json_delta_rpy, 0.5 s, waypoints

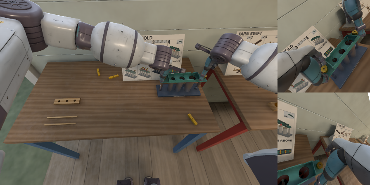R 586 -422 189, 0 -1 -100, 70 -71 1, 85, tips 21 -14 152, 22 128 153, 8 54 93. L 587 -172 154, 1 0 -100, -93 38 -1, 36, tips 22 -30 153, 34 -86 154, 9 -86 154. Base. Head -3 55. Camera 103 -2 695, 57 -3 -82, -5 -100 0

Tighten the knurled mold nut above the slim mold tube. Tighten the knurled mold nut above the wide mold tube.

{"right": {"position": {"x": -27.1, "y": 10.7, "z": 2.9}, "rotation": {"roll": -1.6, "pitch": 1.2, "yaw": 14.3}, "grip": 0.49, "thumb": {"thumb_x": 0.3, "thumb_y": 21.0, "thumb_z": 1.6}, "index": {"index_x": 0.2, "index_y": -15.0, "index_z": 1.1}, "middle": {"middle_x": -0.3, "middle_y": 0.3, "middle_z": -0.5}}, "left": {"position": {"x": -4.7, "y": 15.9, "z": 47.7}, "rotation": {"roll": 4.6, "pitch": -2.3, "yaw": -4.2}, "grip": 0.33, "thumb": {"thumb_x": -0.2, "thumb_y": -0.1, "thumb_z": 0.0}, "index": {"index_x": 2.0, "index_y": -5.8, "index_z": 1.6}, "middle": {"middle_x": 0.0, "middle_y": -0.5, "middle_z": -0.4}}, "base": {"forward": 0.1, "left": -0.1, "turn_left": 0.0}, "head": {"pan": 0.0, "tilt": -0.1}}
